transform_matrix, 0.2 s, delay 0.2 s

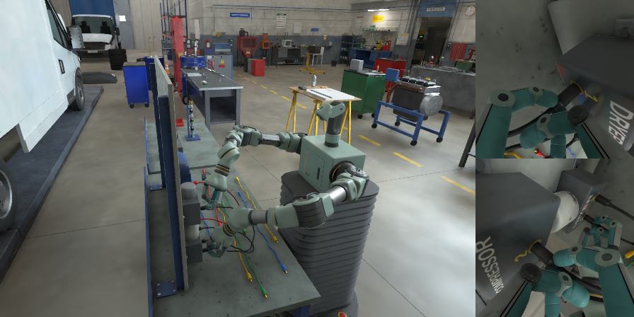R 650 120 307, 50 37 -78, -87 21 -45, 16, tips 0 28 103, 9 2 134, -11 2 134. L 649 143 114, 50 -30 -82, 87 17 46, 16, tips 0 -29 103, 10 1 133, -9 1 133. Base. Camera 819 1082 973, -27 -87 -42, -96 29 1
right matrix: 0.004 -0.868 0.496 0.650 -0.905 0.208 0.371 0.120 -0.425 -0.450 -0.785 0.307; gripper: 0.016; thumb: 0.000 0.028 0.103; index: 0.009 0.002 0.134; middle: -0.011 0.002 0.134
left matrix: -0.004 0.869 0.495 0.649 0.939 0.173 -0.297 0.143 -0.344 0.464 -0.816 0.114; gripper: 0.016; thumb: 0.000 -0.029 0.103; index: 0.010 0.001 0.133; middle: -0.009 0.001 0.133
base: 0.000 0.000 0.000

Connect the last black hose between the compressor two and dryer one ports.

right matrix: 0.003 -0.865 0.501 0.647 -0.905 0.211 0.369 0.119 -0.425 -0.455 -0.783 0.308; index: -0.010 -0.003 0.119; middle: 0.009 -0.003 0.120
left matrix: -0.003 0.867 0.498 0.645 0.939 0.174 -0.297 0.144 -0.344 0.466 -0.815 0.113; thumb: 0.000 -0.028 0.103; index: -0.009 0.004 0.119; middle: 0.010 0.004 0.119
